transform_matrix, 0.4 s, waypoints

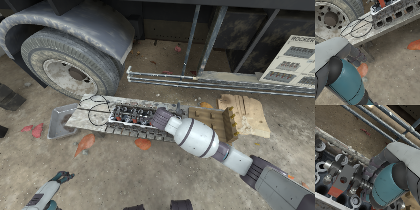R 637 -67 477, 1 -1 -100, 96 -28 1, 15, tips 21 42 153, 34 76 154, 9 77 154. L 282 423 493, 0 0 -100, -100 0 0, 119, tips 21 13 152, 30 -130 154, 6 -130 154. Base. Head -6 55. Camera 258 -7 1189, 57 -6 -82, -10 -100 0
right matrix: 0.276 0.961 0.008 0.637 0.961 -0.275 -0.010 -0.067 -0.008 0.010 -1.000 0.477; gripper: 0.015; thumb: 0.021 0.042 0.153; index: 0.034 0.076 0.154; middle: 0.009 0.077 0.154
left matrix: 0.000 -1.000 0.000 0.282 -1.000 0.000 0.000 0.423 0.000 0.000 -1.000 0.493; gripper: 0.119; thumb: 0.021 0.013 0.152; index: 0.030 -0.130 0.154; middle: 0.006 -0.130 0.154
base: 0.000 0.000 0.000
head: -0.100 0.965

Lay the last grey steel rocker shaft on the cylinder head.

right matrix: 0.274 0.962 0.010 0.636 0.962 -0.273 -0.010 -0.067 -0.007 0.013 -1.000 0.477; gripper: 0.002
